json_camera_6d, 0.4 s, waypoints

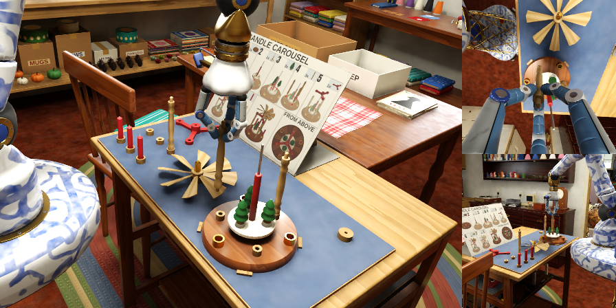R -16 -41 782, -11 85 51, 98 0 20, 9, tips 0 -13 145, 10 6 146, -12 6 145. Base. Camera 606, 9 -85 -52
{"arm": {"position": [-0.016, -0.041, 0.782], "rotation": [-0.176, -0.525, 0.832, 0.979, -0.003, 0.205], "gripper": 0.009, "thumb": [0.000, -0.013, 0.145], "index": [0.010, 0.006, 0.146], "middle": [-0.012, 0.006, 0.145]}, "base": [0.000, 0.000, 0.000]}

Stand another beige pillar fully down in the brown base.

{"arm": {"position": [-0.008, -0.003, 0.790], "rotation": [-0.202, -0.518, 0.831, 0.974, -0.019, 0.225], "gripper": 0.008, "thumb": [0.000, 0.005, 0.135], "index": [-0.012, -0.010, 0.128], "middle": [0.013, -0.006, 0.128]}, "base": [0.000, 0.000, 0.000]}
